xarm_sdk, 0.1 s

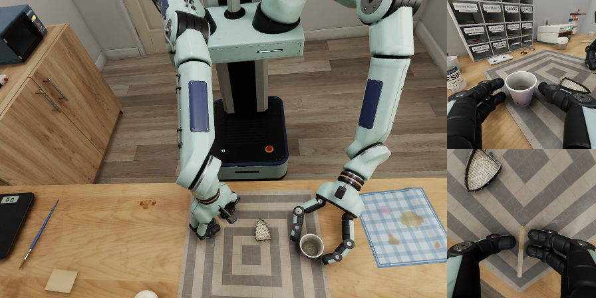R 782 -43 5, 2 1 -100, 70 -72 1, 19, tips 0 -21 158, 15 20 160, -15 19 159. L 856 206 39, 76 -56 -34, -59 -80 0, 65, tips 0 45 177, 15 -43 178, -15 -43 178. Camera 1044 85 744, -57 -14 -81, -5 99 -14
right.set_servo_cartesian([781.6, -42.8, 4.6, 179.5, -1.0, 44.2])
right.set_gripper_position(103)
right.move_thumb(0.0, -21.2, 158.0)
right.move_index(15.2, 20.2, 159.8)
right.move_middle(-15.2, 19.3, 159.4)
left.set_servo_cartesian([856.3, 206.2, 38.6, -179.8, -70.0, -36.6])
left.set_gripper_position(364)
left.move_thumb(0.0, 44.5, 176.7)
left.move_index(15.2, -43.2, 178.3)
left.move_middle(-15.2, -43.2, 178.3)

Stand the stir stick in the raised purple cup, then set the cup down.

right.set_servo_cartesian([781.5, -43.0, 1.9, 179.5, -0.9, 44.2])
right.set_gripper_position(126)
right.move_thumb(0.0, -23.1, 159.6)
right.move_index(15.2, 21.8, 160.6)
right.move_middle(-15.2, 22.4, 161.3)
left.set_servo_cartesian([858.2, 204.8, 37.4, -180.2, -70.3, -36.7])
left.set_gripper_position(315)
left.move_thumb(0.0, 39.5, 176.7)
left.move_index(15.2, -38.2, 178.3)
left.move_middle(-15.2, -38.2, 178.3)
